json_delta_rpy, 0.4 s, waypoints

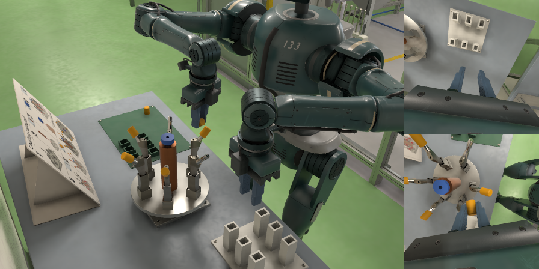R 374 -13 275, 1 -9 -100, -97 -25 1, 21. L 471 299 293, 0 1 -100, 11 99 1, 31. Base. Camera 945 751 895, -50 -65 -57, -80 60 1

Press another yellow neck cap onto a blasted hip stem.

{"right": {"position": {"x": 26.9, "y": 69.8, "z": 13.3}, "rotation": {"roll": 5.8, "pitch": 1.2, "yaw": 8.6}, "grip": 0.00}, "left": {"position": {"x": 0.6, "y": 0.1, "z": 0.1}, "rotation": {"roll": -0.1, "pitch": 0.0, "yaw": 0.0}}, "base": {"forward": 0.2, "left": 0.0, "turn_left": 0.0}}
